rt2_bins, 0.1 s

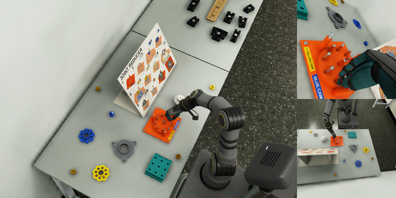R 373 -173 49, 0 0 -100, 86 51 0, 1, tips 13 33 105, 18 47 105, 3 45 106. Base. Camera 178 617 1598, 20 -47 -86, -89 -46 4

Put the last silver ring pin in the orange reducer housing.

0 128 128 127 128 128 128 255 128 128 128 128 128 128 128 128 128 128 128 128
